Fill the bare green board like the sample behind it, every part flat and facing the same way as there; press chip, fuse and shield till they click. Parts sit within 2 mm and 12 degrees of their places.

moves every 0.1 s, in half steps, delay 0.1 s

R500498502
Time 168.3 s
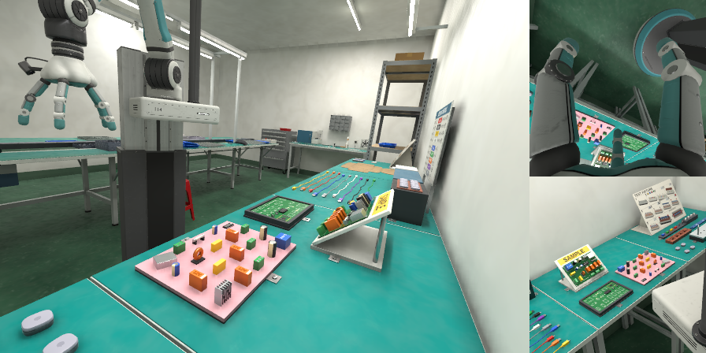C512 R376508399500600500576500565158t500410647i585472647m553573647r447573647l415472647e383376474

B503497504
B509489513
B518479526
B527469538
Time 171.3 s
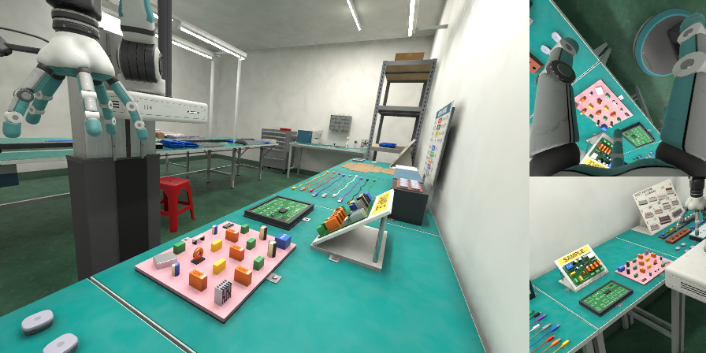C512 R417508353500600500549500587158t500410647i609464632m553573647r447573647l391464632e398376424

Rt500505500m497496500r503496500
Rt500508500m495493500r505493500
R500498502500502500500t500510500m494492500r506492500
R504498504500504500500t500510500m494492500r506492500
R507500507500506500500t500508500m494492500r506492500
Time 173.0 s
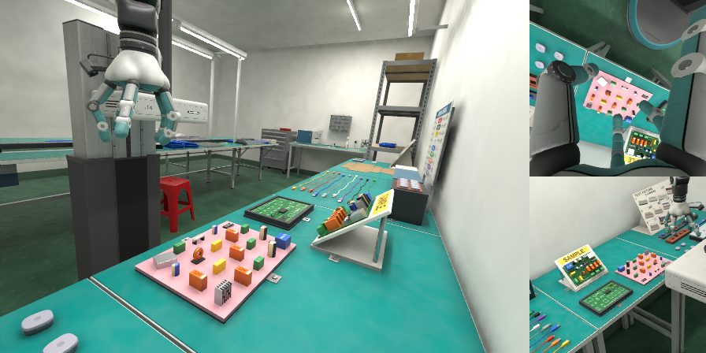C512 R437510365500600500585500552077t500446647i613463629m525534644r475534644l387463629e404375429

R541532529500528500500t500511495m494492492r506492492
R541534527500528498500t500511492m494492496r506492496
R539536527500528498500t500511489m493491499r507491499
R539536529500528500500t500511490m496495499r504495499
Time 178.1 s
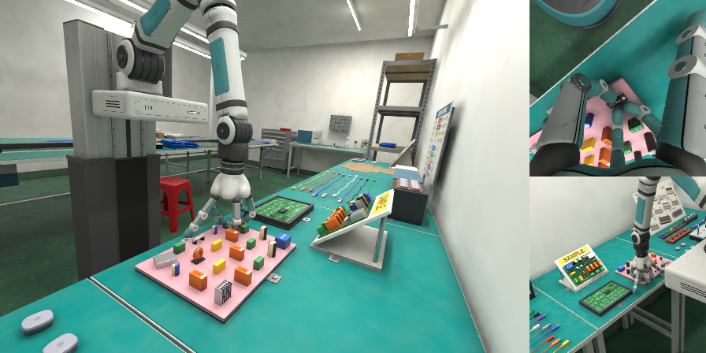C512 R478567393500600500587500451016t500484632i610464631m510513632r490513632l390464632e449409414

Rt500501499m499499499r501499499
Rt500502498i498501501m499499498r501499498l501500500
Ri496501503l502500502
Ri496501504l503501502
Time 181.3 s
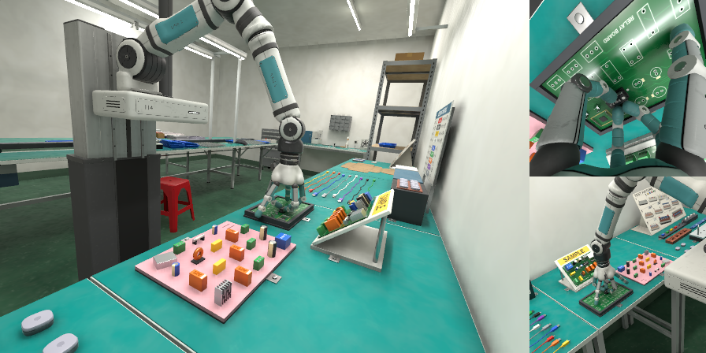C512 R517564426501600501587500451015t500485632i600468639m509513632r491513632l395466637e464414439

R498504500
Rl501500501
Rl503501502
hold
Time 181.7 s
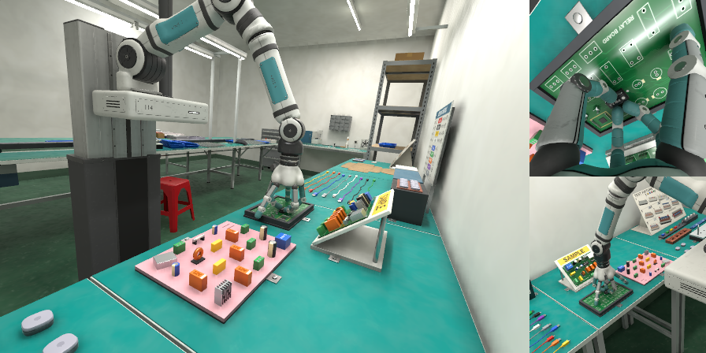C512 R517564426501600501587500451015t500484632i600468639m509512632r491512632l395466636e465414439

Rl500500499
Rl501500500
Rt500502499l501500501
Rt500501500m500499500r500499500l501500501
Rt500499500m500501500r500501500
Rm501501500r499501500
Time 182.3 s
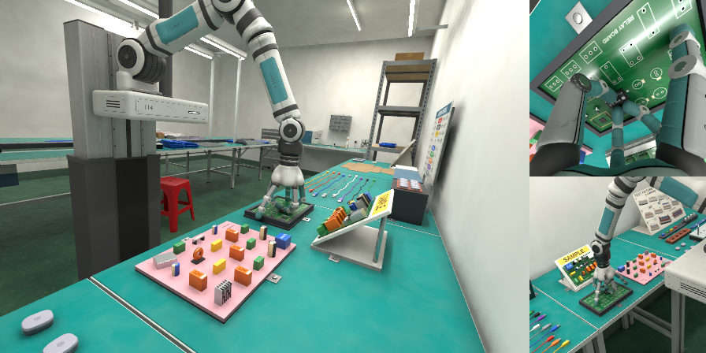C512 R517564426501600501587500451015t500484632i600468639m509513632r491512632l398467638e465414439

Rt500498500
Rt500498500m501502500r499502500
hold
Rm501501500r499501500
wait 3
R498496498
hold
R498494500
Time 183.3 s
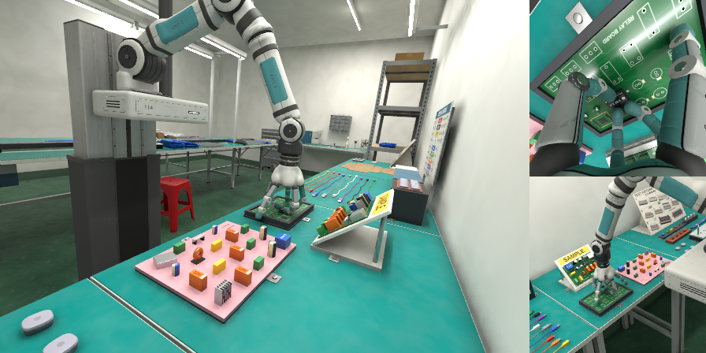C512 R517564426501600501587500451020t500482632i600468639m511514632r489514632l398467638e465414439

R498492500i505498496m500501500r500501500l495499497
R496490500i509497493l492498494
R496490500i510497492l492497493
Rt500499500l494498494
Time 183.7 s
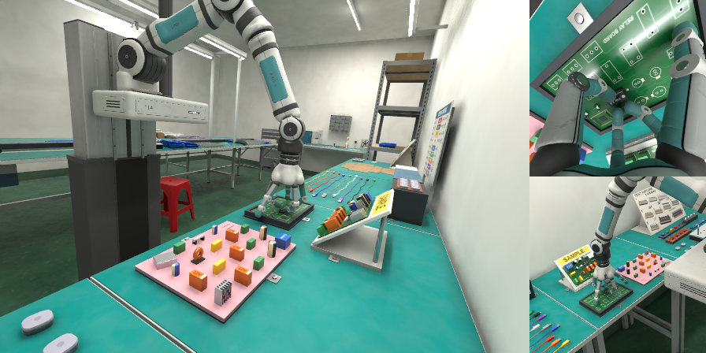C512 R517563426501600501587500451021t500482632i603466637m511515632r489515632l394466636e464414439

Ri505498496l496498496
Rl497499497
Ri503499498
R500496498l499500499
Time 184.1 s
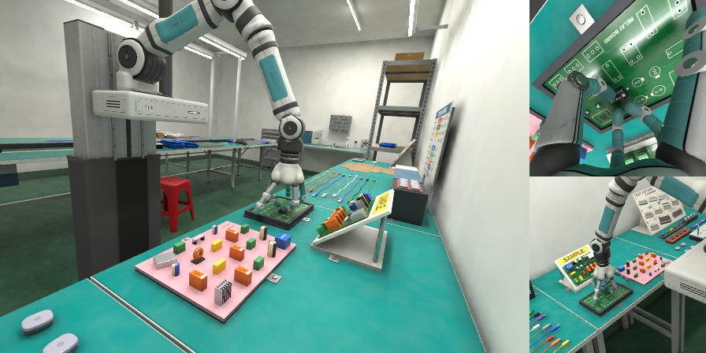C512 R517562426501600501587500451021t500481632i612464630m511515632r489515632l388464630e464413439

R504494496
R509494493498500502500
R511496491
R511500493
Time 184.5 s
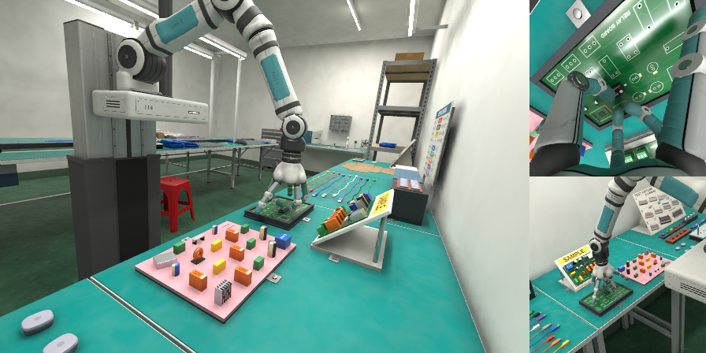C512 R518562425500600500587500451021t500481632i613463629m511515632r489515632l388464629e464413439

R507504495
R500506498
R496510500
R496512500
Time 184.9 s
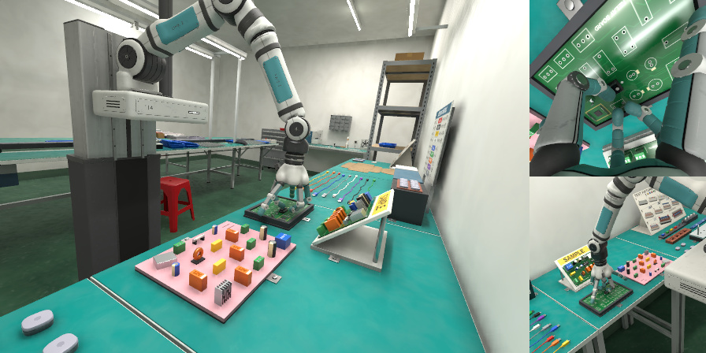C512 R520563424500600500587500451021t500481632i613463629m511515632r489515632l388464629e465415438

R498514500
R500516498t500499503
R500516498t500498505
R500512498500500498500
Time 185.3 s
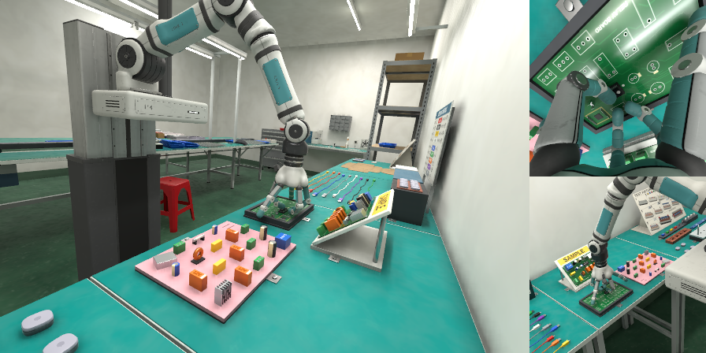C512 R520564425499600500587501451020t500483628i613463629m511515632r489515632l388464629e466417438

R500502498t500497507
R500492498t500497507
R500486498t500496507
R498486500
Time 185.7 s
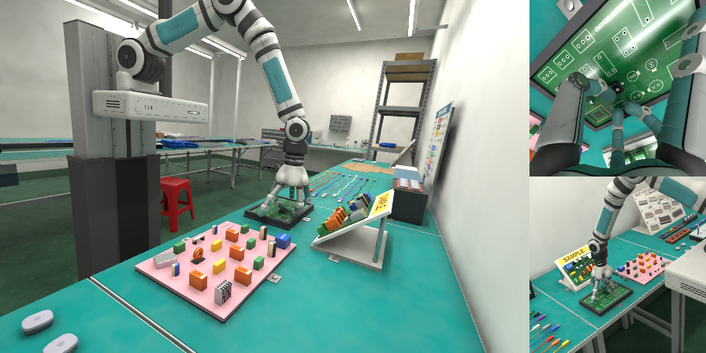C512 R520563424500600500587500451021t500481633i613463629m511515632r489515632l388464629e465416438

R496490500
R496494500t500501498
Rt500502496
hold
R496496498
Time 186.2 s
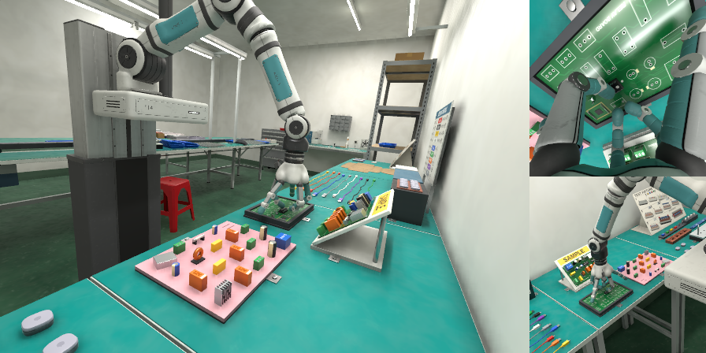C512 R520562424500600500587500451022t500480634i613463629m511515632r489515632l388464629e465414438

R489484493
R480472482
R462474465
R445486449
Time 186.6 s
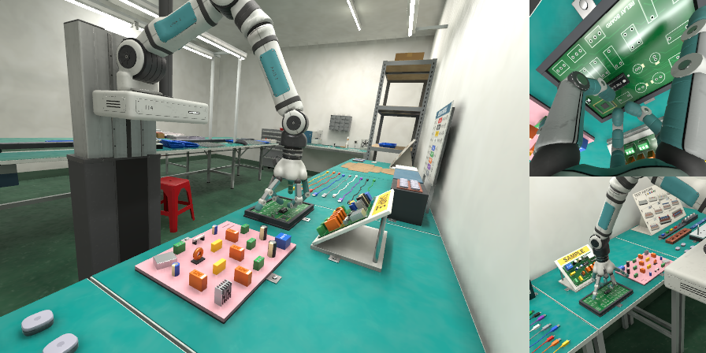C512 R517558421500600500587500451021t500481633i613463629m511515632r489515632l388464629e462411437

R437494438
R433498434
R429498432
R427498431
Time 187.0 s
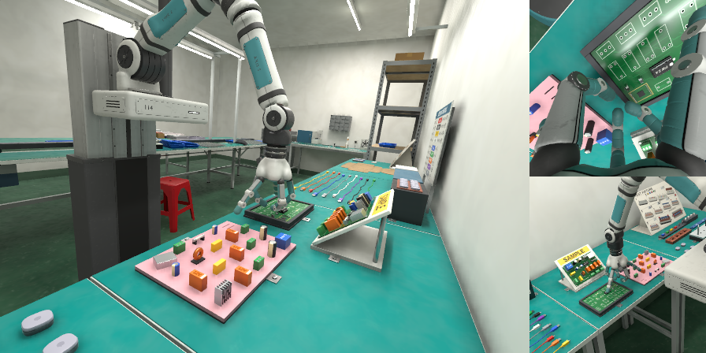C512 R503557408500600500587500451021t500481633i613463629m511515632r489515632l388464629e456407430

R429498434
R429500434
R429498432
R429498432
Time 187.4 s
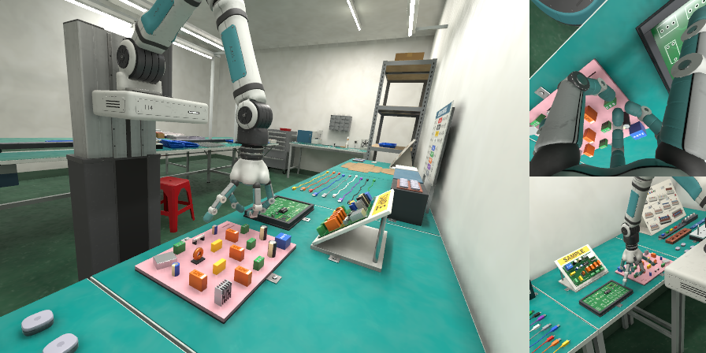C512 R488557393500600500587500451021t500481633i613463629m511515632r489515632l388464629e449404420

R429498434
R429500434500502500500
R435510438
R442518447
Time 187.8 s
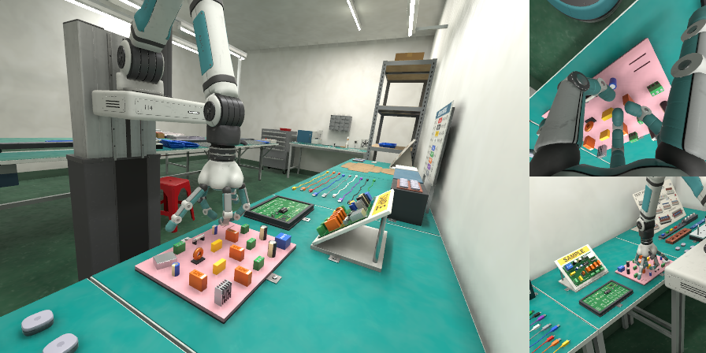C512 R472557378501600501587500451021t500481633i613463629m511515632r489515632l388464629e441403410

R458520461498500502500
R475516475
R487508490
hold
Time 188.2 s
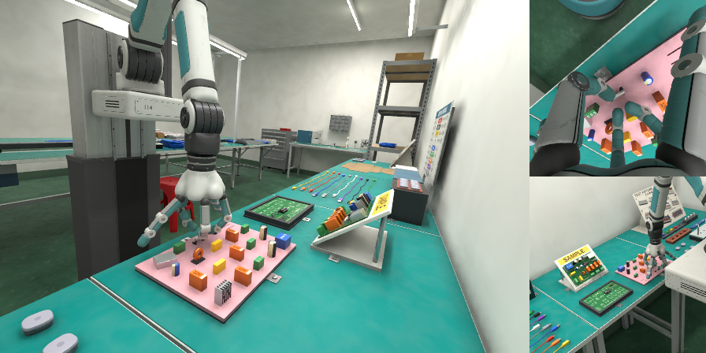C512 R464562370500600500587500451021t500481633i613463629m511515632r489515632l388464629e437406403

hold
hold
hold
hold
R500508500
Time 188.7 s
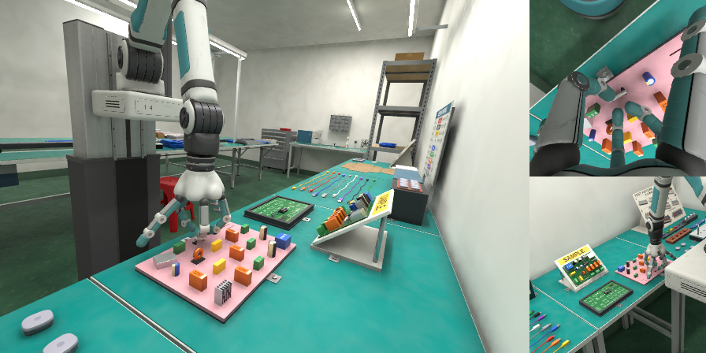C512 R464562370500600500587500451021t500481633i613463629m511515632r489515632l388464629e436406403

R500514500
R498516502
R498512502
hold
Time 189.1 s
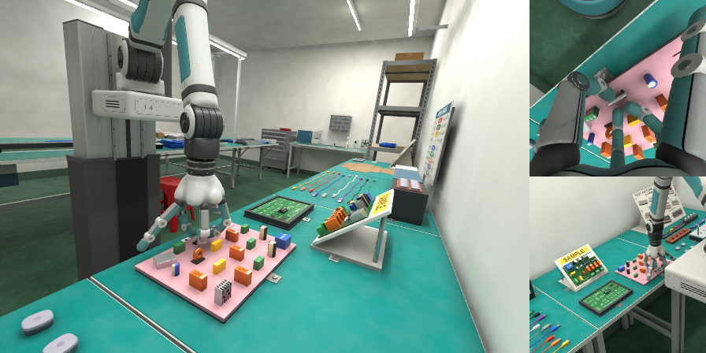C512 R464564370500600500587500451021t500481633i613463629m511515632r489515632l388464629e437409402

hold
hold
Rt500504500m498497500r502498500
R498500500t500505500m498496500r502496500
Rt500505500m497496500r502496500
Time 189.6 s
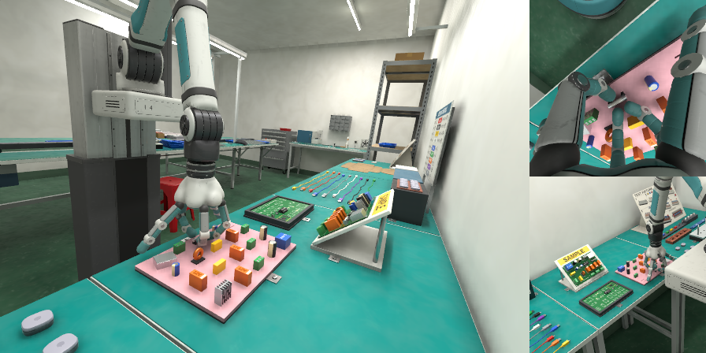C512 R464565370500600500587500451019t500483633i613463629m510514632r490514632l388464629e438409401

Rt500505500m497496500r502496500
Rt500505500m497496500r503496500
Rt500505500m497496500
Rt500505500m497496500r503496500
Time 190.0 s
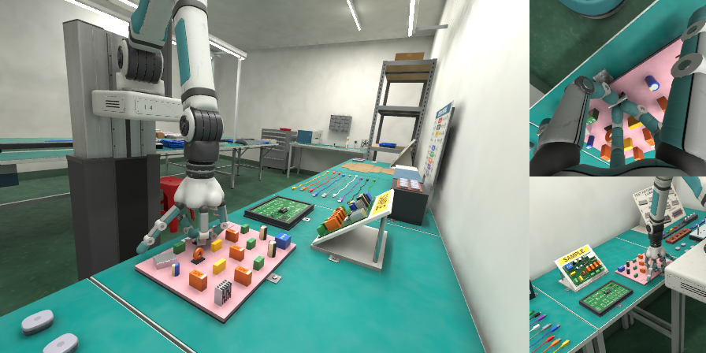C512 R464565370500600500587500451008t500489633i613463629m507510633r492510633l388464629e438409401

Rt500505500m497496500r503496500
Rt500500499m496495501r504496500
Rm499499499r504495500
Rt500503498m498498498r502498498
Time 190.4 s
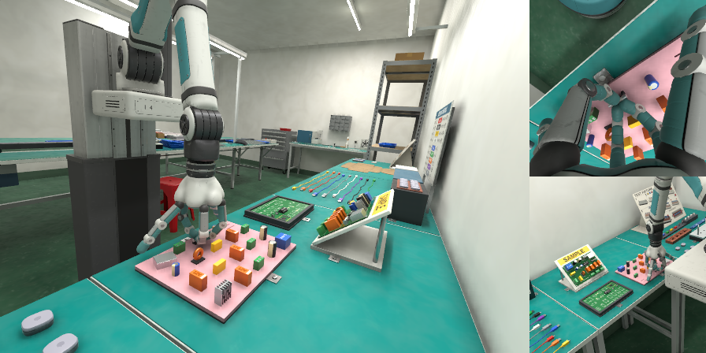C512 R465565370500600500587500451004t500490634i613463629m506507635r493508635l388464629e438409401

Rt500505498i498501502m497497496r503498496l502501502
Ri496501504l503501503
Ri495502505m497497497l504501504
Ri495501504l505502504
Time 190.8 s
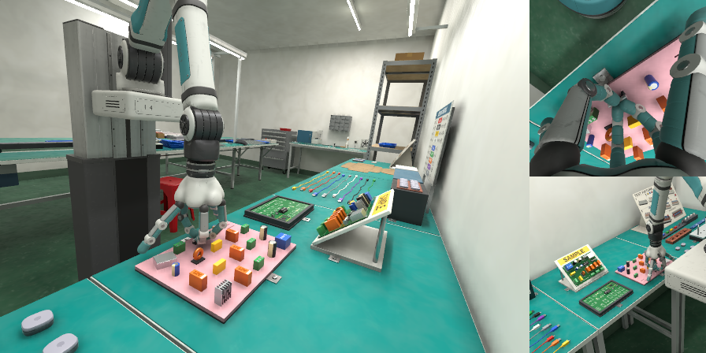C512 R464565370500600500587500451003t500491633i611464631m506508634r494508634l389464631e438409401

Rl506502505
Ri498501502l506502505
R498496502i497501502l505501504
R498486502l505501504
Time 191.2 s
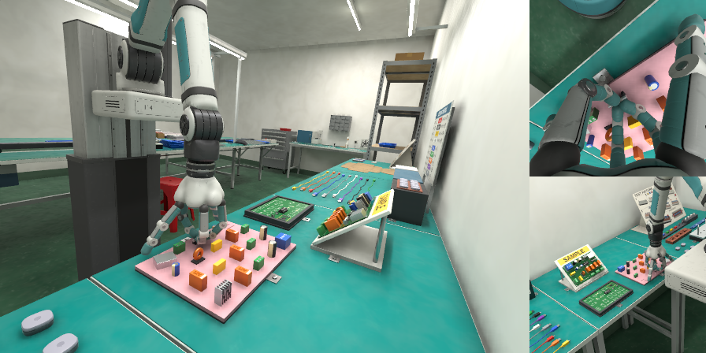C512 R464565370500600500587500451003t500492633i607465635m506508634r494509634l395466636e438409401

R504474504i498501501l503501502
R513462514i497501502
R527464529i496501502
R543476547l501500500
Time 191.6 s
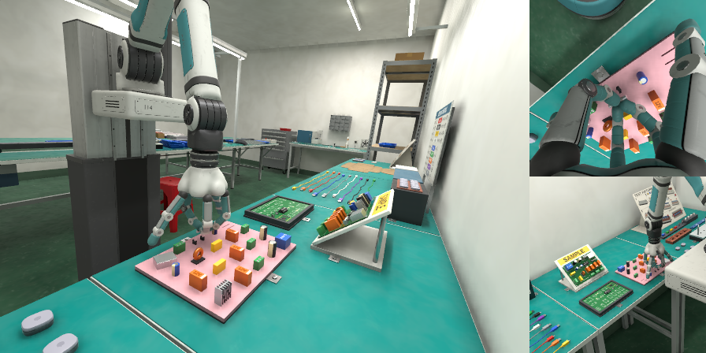C512 R467559372500600500587500451003t500492633i603467637m506508634r494509634l399467639e437405404

R557488561
R567496570
R570498572
R570500574
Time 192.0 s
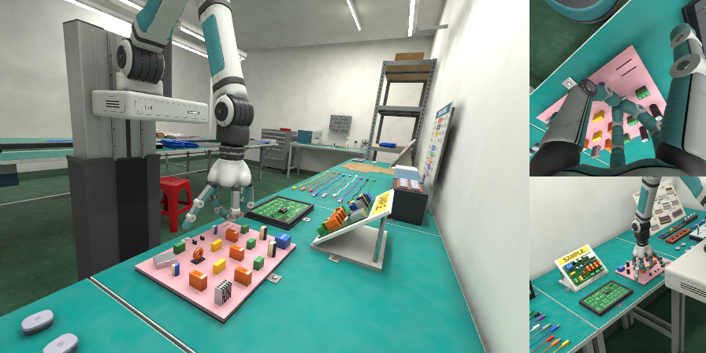C512 R480557386500600500587500451003t500492633i599467639m506508634r494509634l400467639e443403413

R570500572
R570498572
R568498572
R567502570
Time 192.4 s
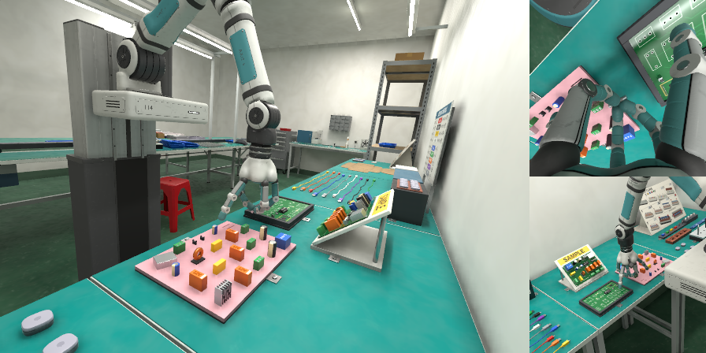C512 R496557402500600499587500451003t500492633i599467639m506508634r494509634l400467639e452405424

R559508561
R545516547
R529518531
R513514514
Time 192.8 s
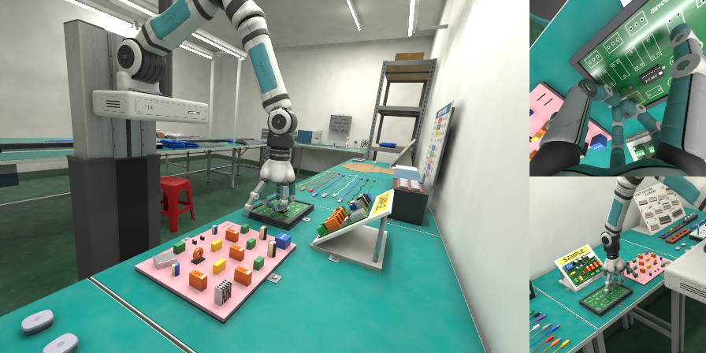C512 R508560415499600500587500451003t500492633i600467639m506508634r494509634l400467639e459409432

R502506502
hold
hold
R498498500
hold
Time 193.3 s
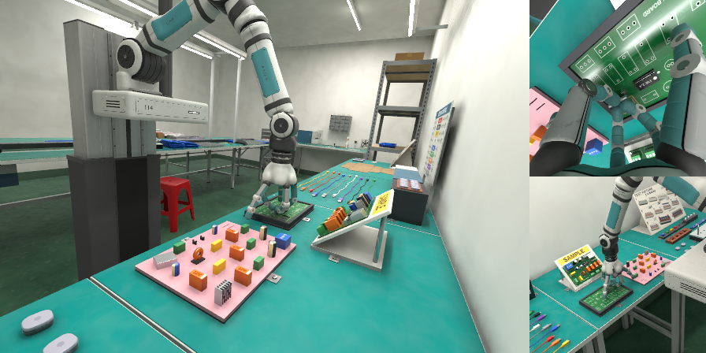C512 R510561416500600500587500451003t500492633i600467639m506508634r494509634l400467639e461411433

hold
R498500500496504502500
hold
R498502500498502502500
hold
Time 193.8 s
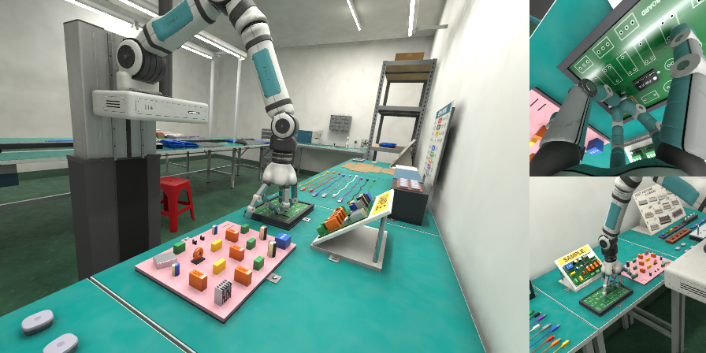C512 R510562416499600498586500449003t500492633i599467639m506508634r494509634l400467639e461411434

R498504500
R498504500t500502499m497496496
R498504500
hold
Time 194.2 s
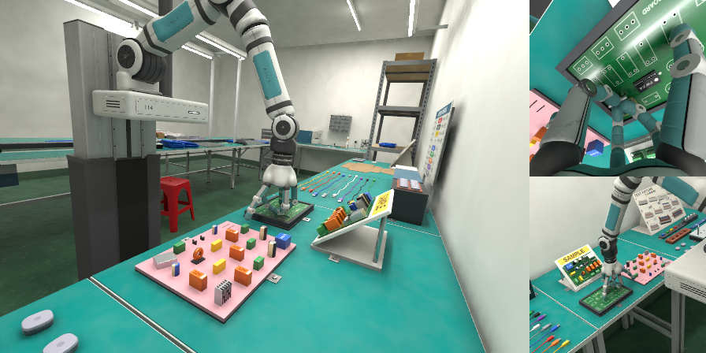C512 R510563416498600498586500449003t500492633i600467639m506508634r494509634l400467639e462412434

Rt500504498m497496497
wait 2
Rt500502499m498498499r501498499
Rt500499500m500499500r500499500
Rm501500500r500501500
Rt500499500m501501500r500501500
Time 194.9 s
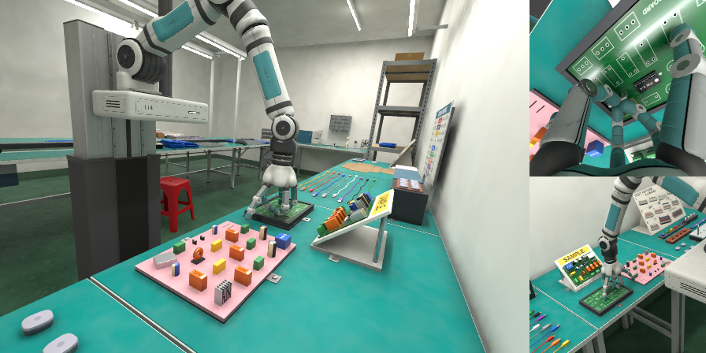C512 R510563416498600498586500449005t500491633i600467639m507508634r493509635l400467639e462412434

Rt500499500r499502500
R496500500t500498500m501502500
Rt500494500i501500500m502504499r497504499l499500499
Rt500492500i507498496m503505499l493498495
Rt500495500i510497493m502504499r499503499l491497494
Ri509497493m501502499r500501499l490497493
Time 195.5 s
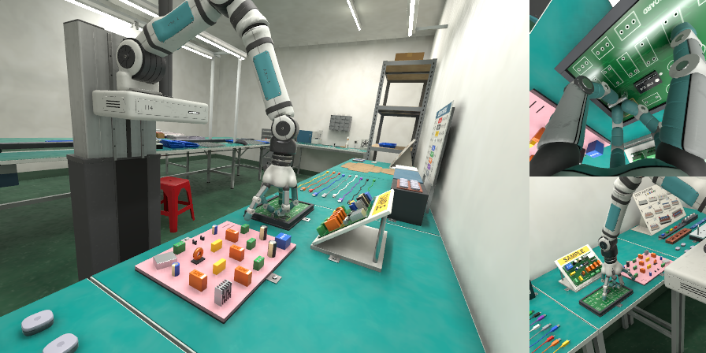C512 R510563416498600498586500449013t500486633i602467638m509512633r491512634l399467638e462412433

Rt500500499i507498494l493498495
Rl496499496
hold
Rl499500498
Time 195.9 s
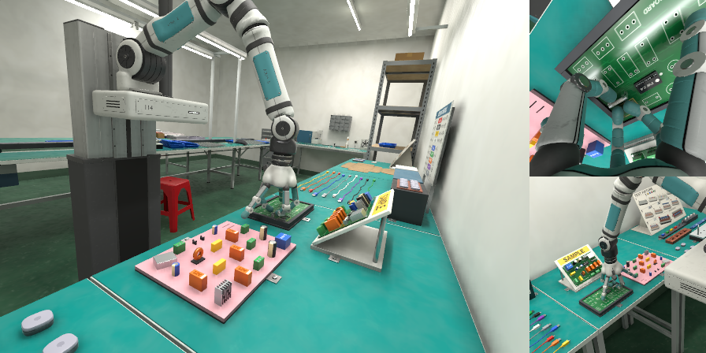C512 R510563416498600498586500449017t500484633i611464631m510513632r491513633l388464630e462412433

Rl498499498
Ri501500499l498499498
hold
R498496500l496499496
R498492500
R500488498l496499496
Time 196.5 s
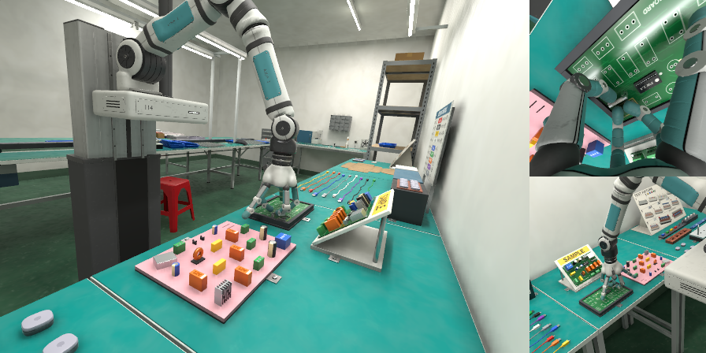C512 R510563416498600498586500449017t500484632i613464629m510513632r491513633l391465633e462412434

R502484496504500496500
R507488493
R511494489502500498500
R513502491
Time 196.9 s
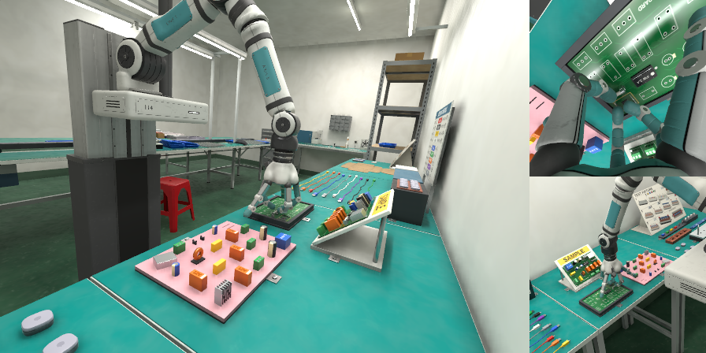C512 R511561415500600500586500449017t500484632i613464629m510513632r491513633l391465633e461411433

R507508495
R498510498
R496510500
R498510500t500500501
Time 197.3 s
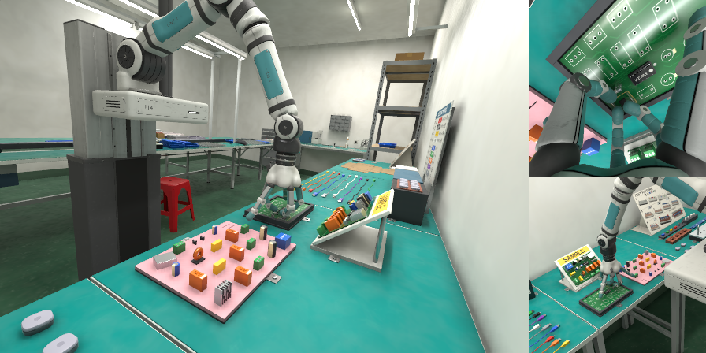C512 R513562414500600500586500449016t500484631i613464629m510513632r491513633l391465633e462413432

R500512498
R500512498t500499504
Rt500498505
R500500500t500497506
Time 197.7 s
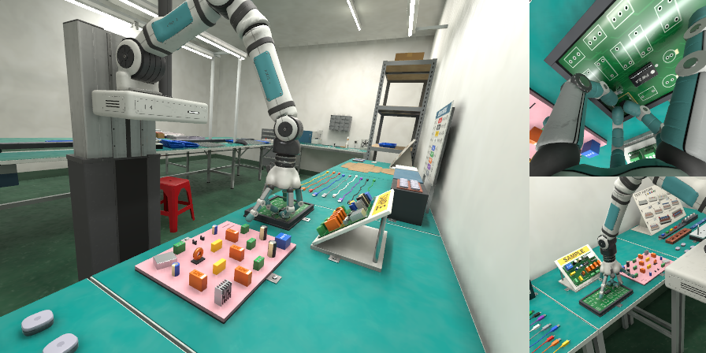C512 R512563414500600500586500449015t500487629i613464629m510513632r491513633l391465633e462414432

R500488500t500496507
R498484500t500496506
R496488500t500496503
Rt500499499
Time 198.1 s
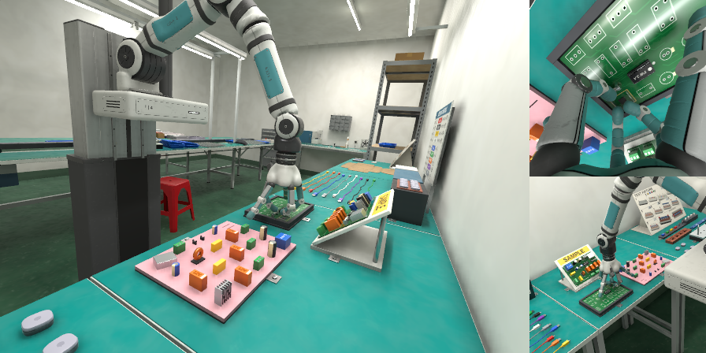C512 R513561414500600500586500449017t500483636i613464629m510513632r491513633l391465633e461413432

Rt500501497
Rt500502497
R498488500
R498468500
R496464500
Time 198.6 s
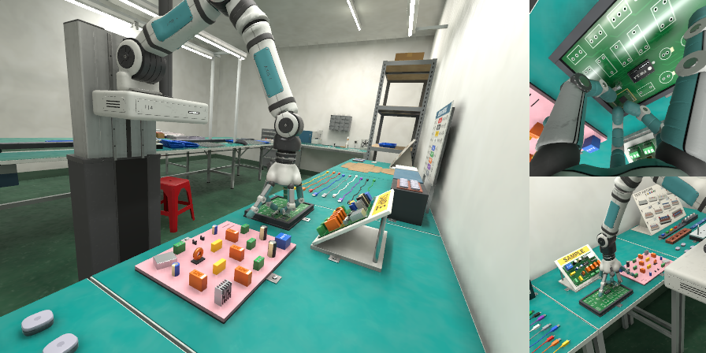C512 R513560414500600500586500449017t500483633i613464629m510513632r491513633l391465633e461411432

R496480500
hold
hold
hold
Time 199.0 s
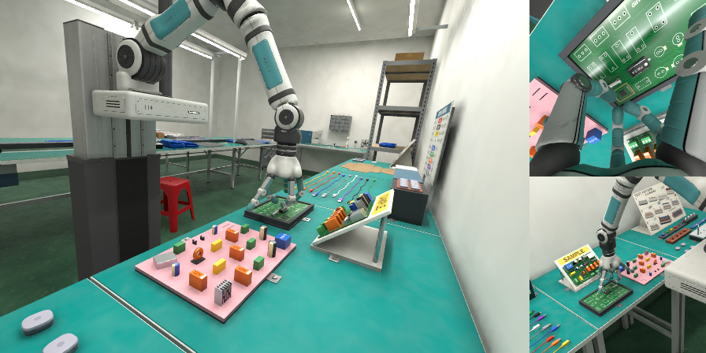C512 R513556414500600500586500449017t500484633i613464629m510513632r491513633l391465633e459408433

Rt500497503m501502503r498502503
Rt500482512m511515512r489515512
Rt500457517m527536518r473537518
Rt500439512m538552512r462552512l498499498
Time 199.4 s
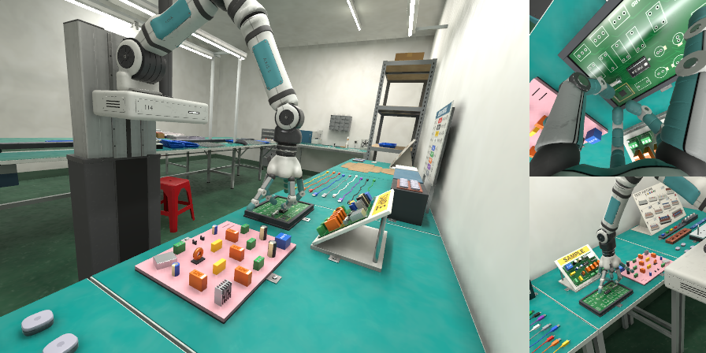C512 R513556414500600500586500449034t500474640i613464629m514520640r486520640l391465633e459408433

Rt500447504m531543504r469543504
Rt500464496m520528496r479528496
Rt500484496m510514496r490514496l496499496
hold
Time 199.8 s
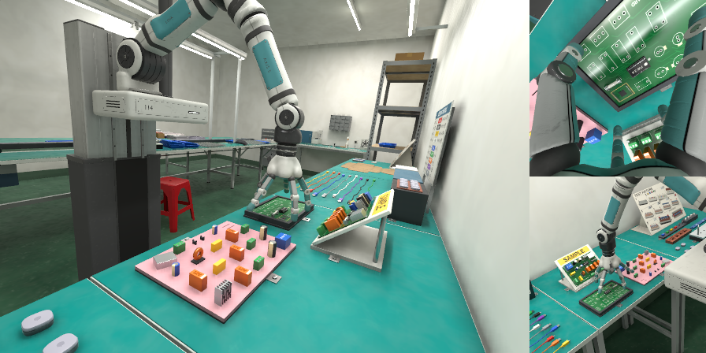C512 R513556414500600500586500449154t500413648i613464629m549568648r451568648l391465633e459408433

hold
hold
hold
R493488493t500507500m498497500r502497500
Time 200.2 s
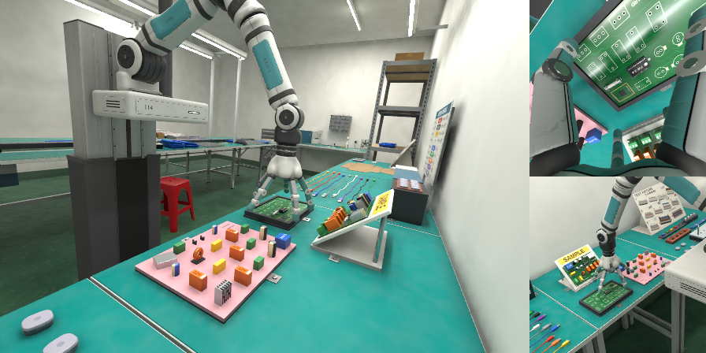C512 R513556414500600500586500449158t500410646i613464629m553573647r447573647l391465633e459408433

R487476488500502500500t500511500m496494500r504494500
R484472484500504500500t500512500m494492500r506492500
R480476480500504500500t500510500m494491500r506492500
R475484473500504500500t500507500m493491500r506491500
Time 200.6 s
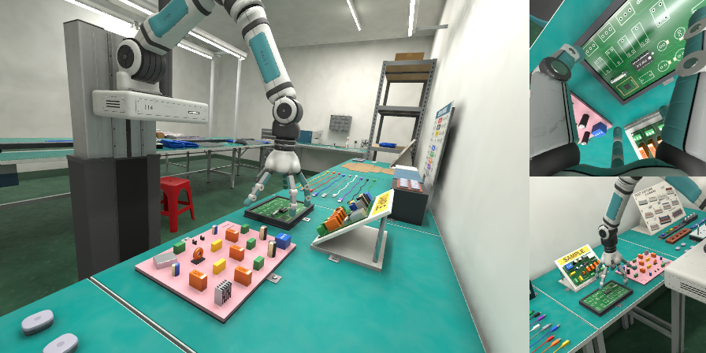C512 R510551411500600500585500447145t500421647i613464629m548566647r452566647l391465633e456405432

R468488464500506500500t500505500m493491500r506491500
R462492459500508500500t500504500m493491500r506492500
R463494457500506500500t500505500m493491500r506492500
R461496455500506500500t500506500m493491500r506492500
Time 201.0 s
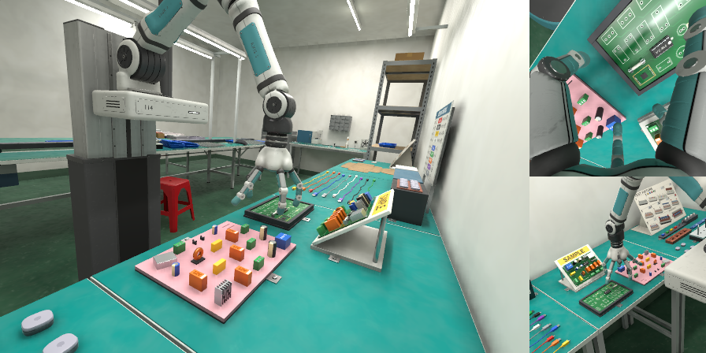C512 R503549403500600500582500443124t500428647i613464629m540556647r459556647l391465633e452402429

R459496453500508500500t500507500m493491500r506491500
R457498453500508500500t500508500m493491500r506491500
R457500453500506500500t500508500m493490500r507491500
R457498453500506500500t500508500m493490500r507491500
